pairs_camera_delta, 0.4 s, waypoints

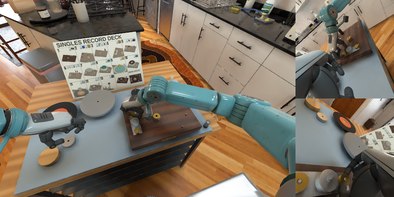R -70 79 600, 0 66 75, -93 -28 25, 10, tips 16 30 106, 18 64 108, 7 45 63. L -242 122 409, 0 66 75, -74 51 -45, 19, tips 17 -23 106, 17 -70 108, 6 -44 74. Base. Head -18 49. Camera 561, 0 -66 -75

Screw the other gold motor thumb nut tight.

R: position x=-1 y=+0 z=+1 rotation rx=+0.0 ry=+0.3 rz=+0.1 grip=+5 thumb thumb_x=+0 thumb_y=-4 thumb_z=+0 index index_x=+0 index_y=+4 index_z=+0 middle middle_x=+0 middle_y=+0 middle_z=+0 | L: position x=+0 y=+0 z=+0 rotation rx=+0.0 ry=+0.2 rz=+0.3 grip=-1 thumb thumb_x=+1 thumb_y=-1 thumb_z=+0 index index_x=+1 index_y=+1 index_z=+0 middle middle_x=+0 middle_y=+0 middle_z=-1 | base forward=+0 left=+0 turn_left=+0.0
